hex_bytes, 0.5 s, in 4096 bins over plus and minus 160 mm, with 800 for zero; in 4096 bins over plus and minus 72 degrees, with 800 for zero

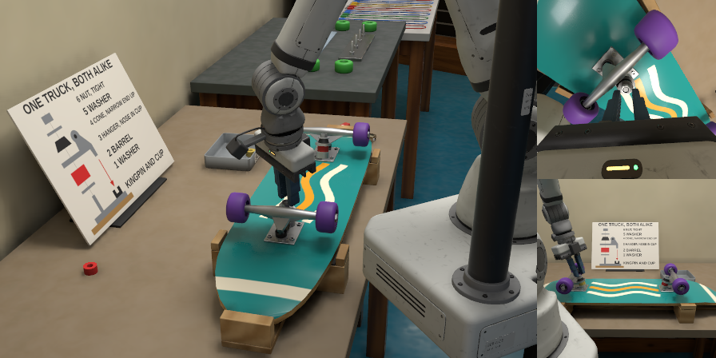R 21 526 1049, 6 97 25, -58 -16 79, 18. Base. Camera 1489, -1 43 90, 100 3 0

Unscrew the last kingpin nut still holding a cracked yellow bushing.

8177EA8737F98089C8FFF800800800
